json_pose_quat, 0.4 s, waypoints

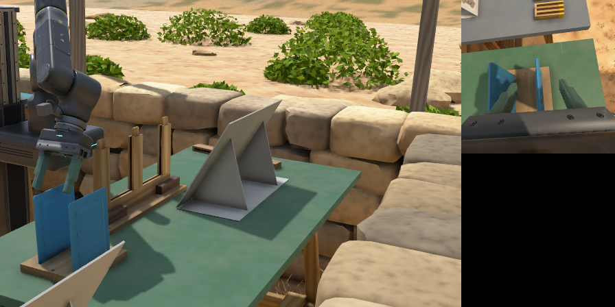R 461 -482 177, 5 -53 -85, -100 -1 -5, 72. Base. Camera 1304 -1474 615, -38 88 -27, 91 41 4
{"arm": {"position": [0.461, -0.482, 0.177], "rotation": [0.176, 0.677, -0.683, 0.212], "gripper": 0.072}, "base": [0.000, 0.000, 0.000]}

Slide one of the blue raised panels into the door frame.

{"arm": {"position": [0.462, -0.483, 0.146], "rotation": [0.181, 0.678, -0.680, 0.214]}}
